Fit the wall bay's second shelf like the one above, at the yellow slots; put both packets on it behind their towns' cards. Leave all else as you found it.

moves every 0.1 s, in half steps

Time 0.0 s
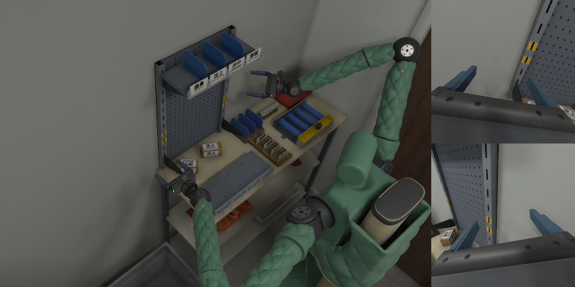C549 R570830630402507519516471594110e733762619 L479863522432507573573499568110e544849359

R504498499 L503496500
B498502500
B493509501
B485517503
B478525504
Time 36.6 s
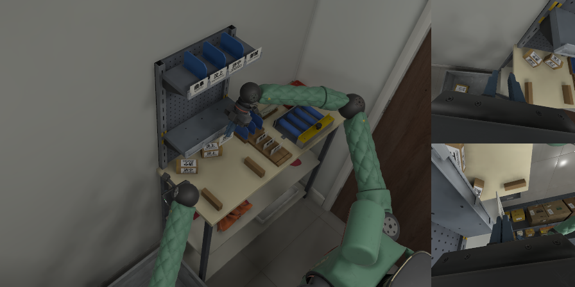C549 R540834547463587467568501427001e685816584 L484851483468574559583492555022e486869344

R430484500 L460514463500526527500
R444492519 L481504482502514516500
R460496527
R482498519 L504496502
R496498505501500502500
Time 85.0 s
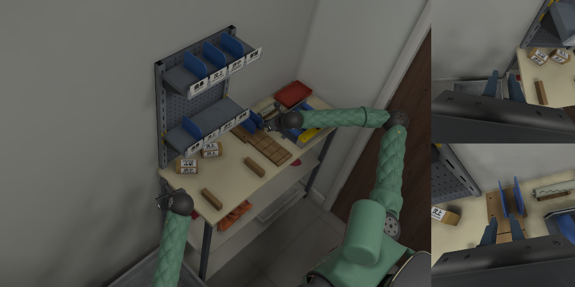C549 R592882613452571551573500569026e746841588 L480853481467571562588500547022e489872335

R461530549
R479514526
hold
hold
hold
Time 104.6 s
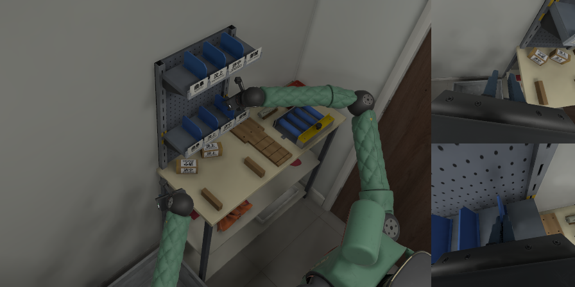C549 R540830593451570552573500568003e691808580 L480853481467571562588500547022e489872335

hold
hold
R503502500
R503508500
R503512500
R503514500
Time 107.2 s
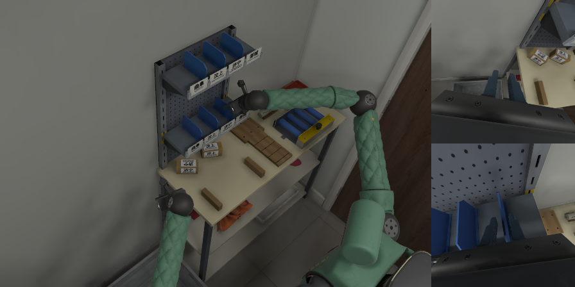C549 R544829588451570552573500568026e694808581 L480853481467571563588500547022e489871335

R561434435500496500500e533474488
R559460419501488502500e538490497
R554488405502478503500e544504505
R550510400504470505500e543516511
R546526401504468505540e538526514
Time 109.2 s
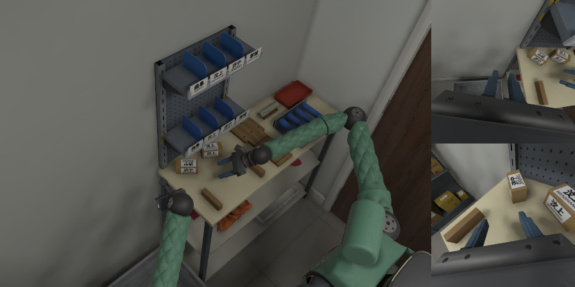C549 R536895546416554495494500600066e700847595 L480853481467571562588500547022e489872335

R414524562500500500500e425502493
R423518555e430504493
R437514547e440504493
R466506528e458504494
hold
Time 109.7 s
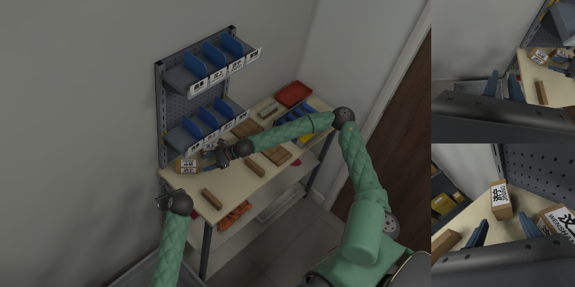C549 R520900558416555495494500600066e686847594 L480853481467571562588500547022e489871335

R503494500
hold
R497498500
R476504498
R455508496
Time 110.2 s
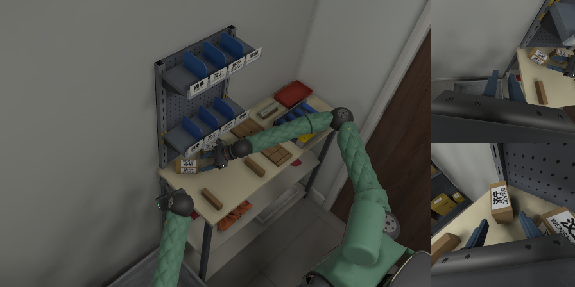C549 R516901557416555495494500600066e684847594 L480853480467571562588500547022e489872335

R442510493e430508487
R441508494e428506484
R449508495e436508485
R460510497
R479506498
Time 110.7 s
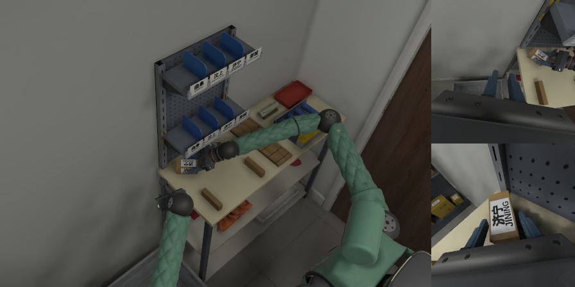C549 R502904557416555495494500600066e669849591 L480853481467571563588500547022e489871335

R494502499
hold
R503496498501500502481
hold
R503496500500500500500
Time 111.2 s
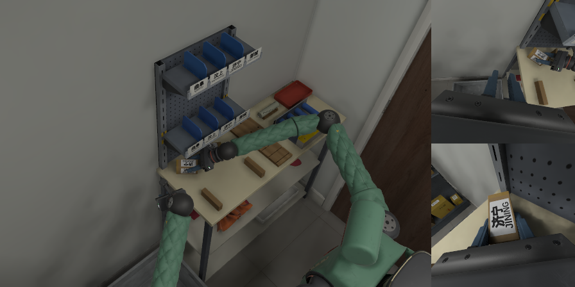C549 R501904557416554495494500600048e668850591 L480853480467571562588500547022e489871335

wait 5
R503496498
hold
hold
hold
R516480488
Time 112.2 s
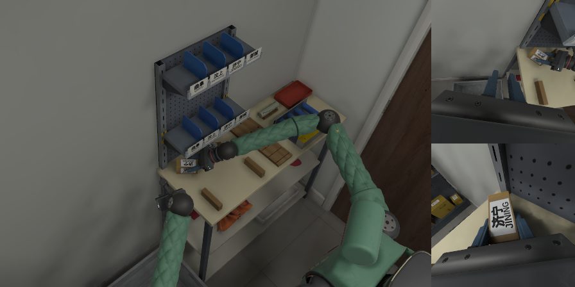C549 R502904556416555495494500600048e668849591 L480853481467571562588500547022e489871335

R532464476
R556456458e528482504
R575462447e540486507
R583464441e547492510
R583464441e547494510
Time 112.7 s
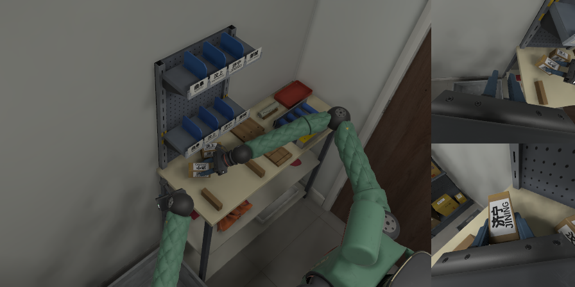C549 R519894543416554495494500600048e680846593 L480852480467571563588500547022e489871335

R583466441e542492506
R583466441e545490507
R584460442500502500500e542486503
R582450449500504500500e541482502
R572434473500514500500e539474499
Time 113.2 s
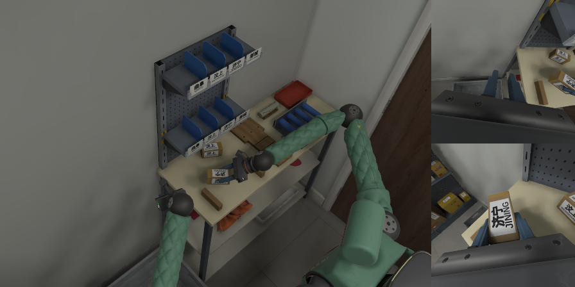C549 R540883529416554498497500600048e693842594 L480853480467571563588500547022e489871335

R559416499500526500500e530462493
R546404521500534500500e520452487
R534400535500538500500e514446485
R531398542498540501500e511442482
R531398542498540501500e507440480
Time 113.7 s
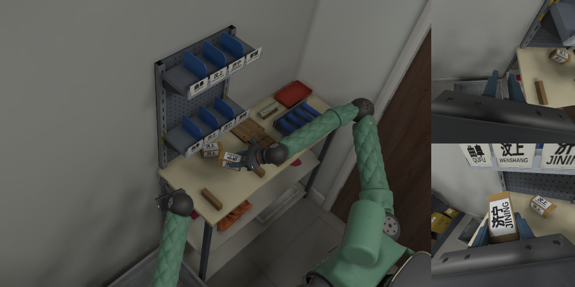C549 R550858536419554525530500596048e701828590 L480853480467571563588500547022e489872335

R534396542501540502500e505440476
R534396542501542502500e501440474
R533398540500542500500e495442474
R531398542500540500500e494442472
R520404550500538500500e488448474
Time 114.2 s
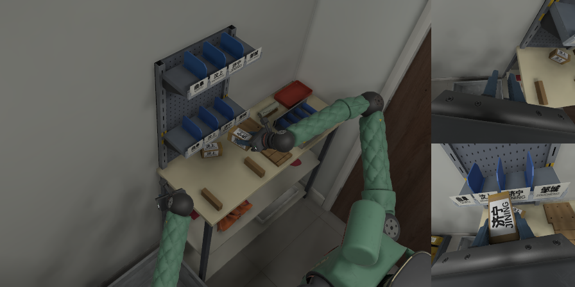C549 R559832547434554552562500578048e703811583 L480853480467571563588500547022e489872335

R504414562501534502500e480458477
R474444572501524502500e466482488
R449472578500512500500e456502498
R432494583e448516504
R430498580e446520505
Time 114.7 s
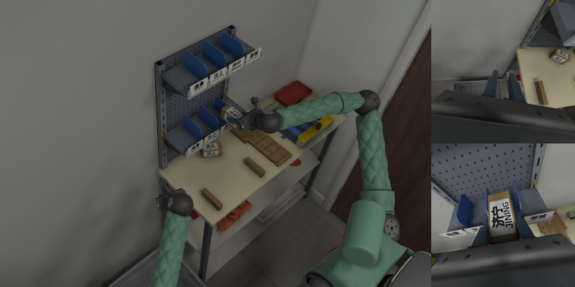C549 R547823567442554561573500568047e697806580 L480853481467571562588500547022e489872335

R429502575501500502500e444522505
R432502573e441522504
R444516559e448526507
R464534542e462528509
R481544522
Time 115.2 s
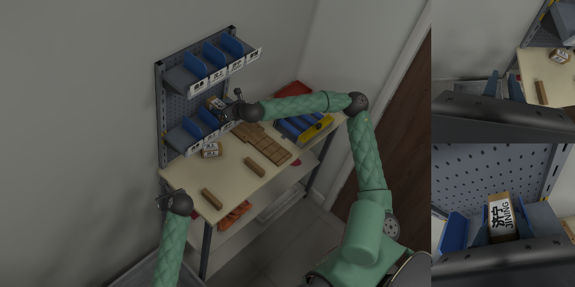C549 R533827582442554562573500568047e686811582 L480853481467571562588500547022e489871335

R494544509
R503524500
hold
R503496498
R502498499
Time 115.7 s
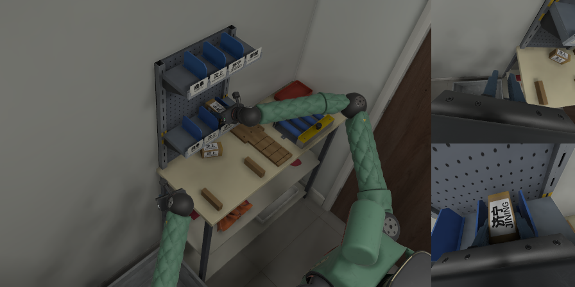C549 R532833583442553562573500568047e686814583 L480853480467571563588500547022e489871335

hold
hold
hold
R503498500
hold
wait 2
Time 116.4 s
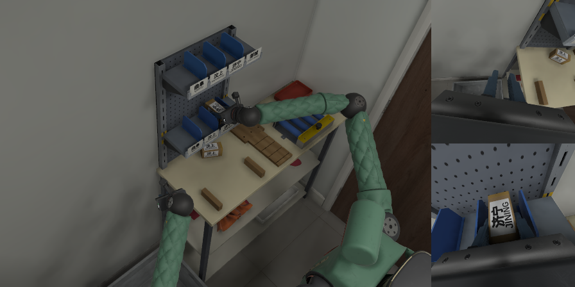C549 R532834583442553562573500568047e685814583 L480853481467571562588500547022e489871335

R504506499
R506516498
R507520500
R504518499
R504510499
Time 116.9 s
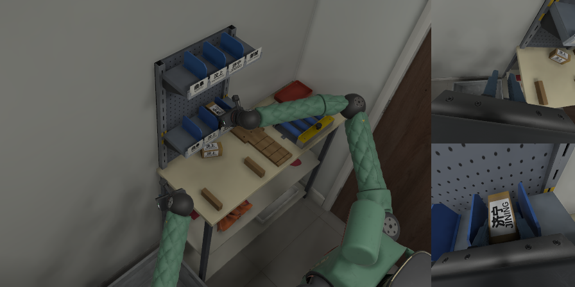C549 R532839583442553562573500568048e686816584 L480853481467571562588500547022e489871335

hold
hold
R503498500
R503498500500500500508
hold
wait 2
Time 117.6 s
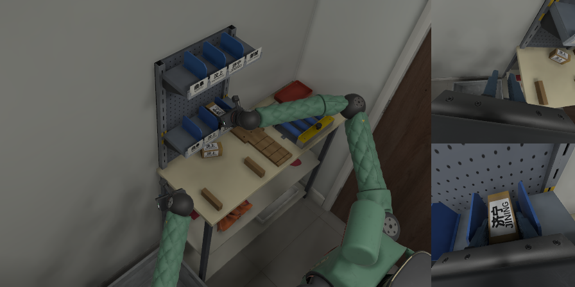C549 R532839583442553562573500568055e686817584 L480853481467571562588500547022e489871335

R506494498
R518476484
R533456470e508480491
R543440461e516470488
R547438455e517474490
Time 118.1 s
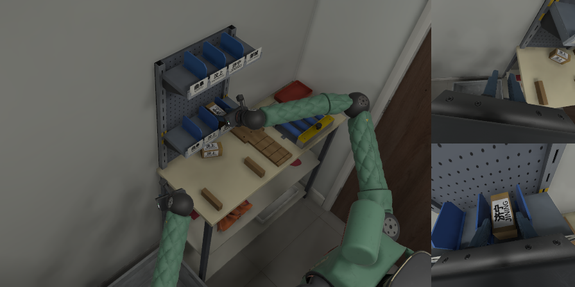C549 R537832578442553562573500568055e690812583 L480853481467571563588500547022e489871335

R555448454500494500500e532484496
R567468453499486498500e551498505
R580492453499476498500e572520516
R587514453499468498511e590540523
R585538459499462498500e595558527
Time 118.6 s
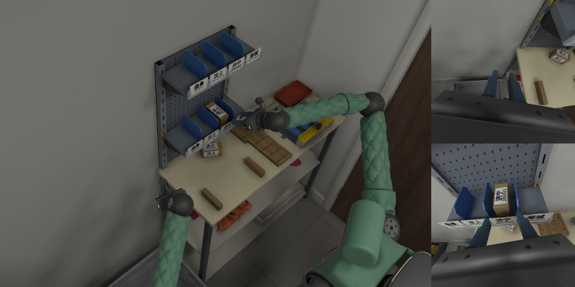C549 R555826565433554551561500579055e708813584 L480853481467571563588500547022e489872335

R576558468499460498500e596572528
R561580485497460500500e586582525
R545594497498460501500e577588523
R534600505500462500500e566584518
R532600509500464500500e560580513
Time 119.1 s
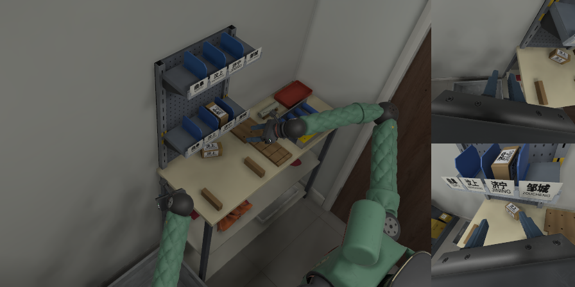C549 R569847561420554525529500596066e732833589 L480853481467571562588500547022e489872335

R533602508500464500500e559578509
R535600506500464500500e554576505
R533600508500464500500e548568501
R530598510500466500500e542558499
R524598515500466500500e527554500
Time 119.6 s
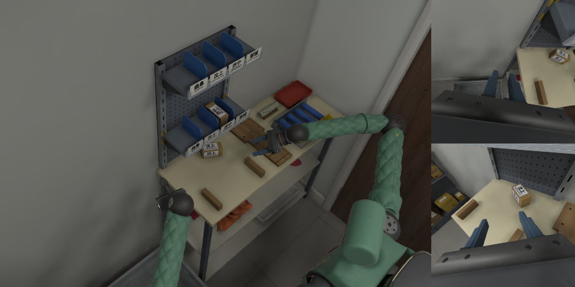C549 R578874563416554498497499600066e747851589 L480853481467571562588500547022e489872335

R508596521499468498500e509550506
R481582534500476500500
R453566545500484500500
R432548553500490500500
R422532556e410516523
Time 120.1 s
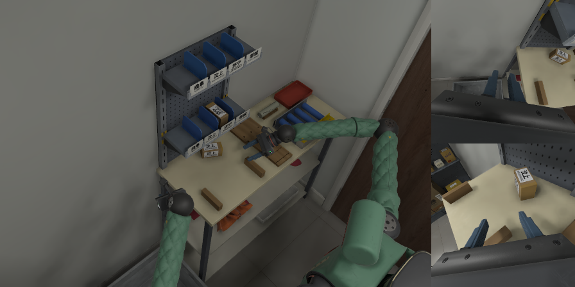C549 R570895573418554481477500597066e741861593 L480853481467571562588500547022e489872335

R416526558e408512521
R419524555
R427522549
R440516540
R465506524
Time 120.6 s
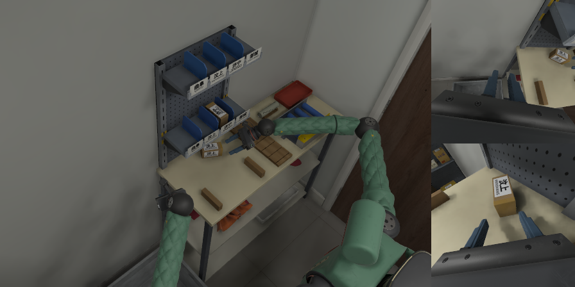C549 R550903588418554480476500597066e721865597 L480853481467571562588500547022e489871335

hold
hold
hold
R503498500
hold
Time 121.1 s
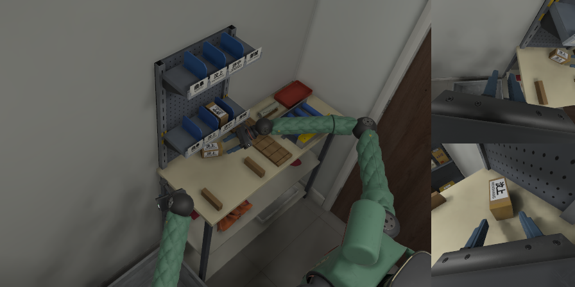C549 R548903589418554481477500597066e720865597 L480853480467571563588500547022e489871335

R490500497
R467504490
R448508484e435498503
R440510483
R445510486
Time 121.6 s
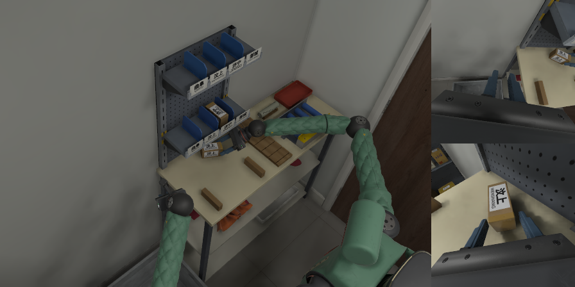C549 R538905586418554481477500597066e709864598 L480853481467571562588500547022e489872335

R453514487
R468510491
R488502494
hold
hold
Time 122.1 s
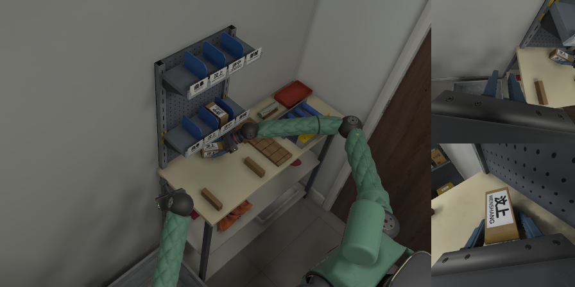C549 R531907585418554481477500597066e702865598 L480853481467571562588500547022e489872335

R502496499500500500481
R502498499
hold
hold
hold
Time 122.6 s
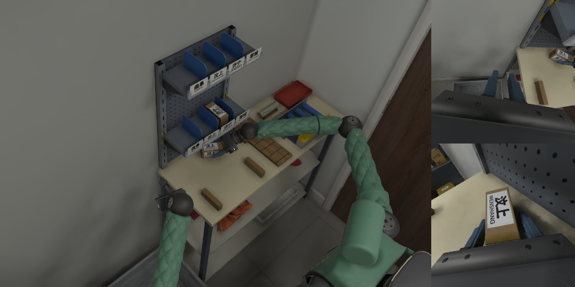C549 R530908584418554481477500597066e702865598 L480853480467571562588500547022e489872335

hold
hold
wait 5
R503494498
hold
hold
